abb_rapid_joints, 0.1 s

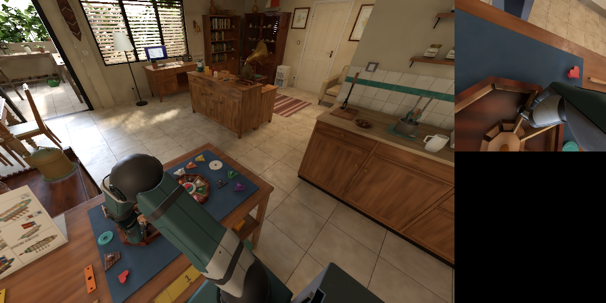R joints -18 41 106 27 -128, 555 124 889, 58 -31 -76, -60 46 -65, 0, tips 36 50 119, 20 47 120, 5 40 64. Torso joints 685. Base. Camera 2 113 1650, 57 -55 -61, -70 -72 0
MoveAbsJ [-18.0,41.2,105.7,27.2,-128.2], vmax, fine, tool0;
g_MoveTo 0.0;
Set_thumb [36.5,50.4,119.4];
Set_index [19.7,46.6,120.3];
Set_middle [5.4,40.0,64.0];
Set_torso [685.1];
Set_base [0.0,0.0,0.0];

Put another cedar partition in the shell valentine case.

MoveAbsJ [-17.9,41.2,105.8,27.2,-128.3], vmax, fine, tool0;
Set_thumb [37.5,34.4,123.4];
Set_index [20.7,42.6,118.3];
Set_middle [5.4,40.1,64.0];
